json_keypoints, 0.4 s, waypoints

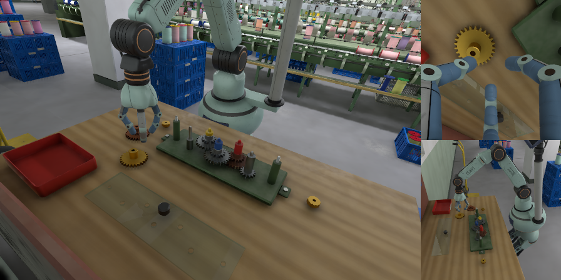R 478 11 96, 1 0 -100, -36 93 0, 43, tips 0 -30 146, 25 15 146, -25 15 147. Base. Camera 841 449 446, -72 -42 -55, -54 84 8
{"arm": {"points": [476.7, 11.3, 216.3, 488.9, -18.3, 96.4, 466.4, 40.4, 96.1], "thumb": [0.0, -29.5, 146.3], "index": [25.4, 14.9, 146.2], "middle": [-25.5, 14.7, 146.8]}, "base": [0.0, 0.0, 0.000]}

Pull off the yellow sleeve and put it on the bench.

{"arm": {"points": [411.7, 76.5, 258.2, 408.9, 44.2, 138.4, 414.2, 107.2, 138.0], "thumb": [0.0, -29.7, 146.3], "index": [25.9, 15.0, 146.2], "middle": [-26.2, 15.0, 146.9]}, "base": [-0.1, 0.0, 0.000]}
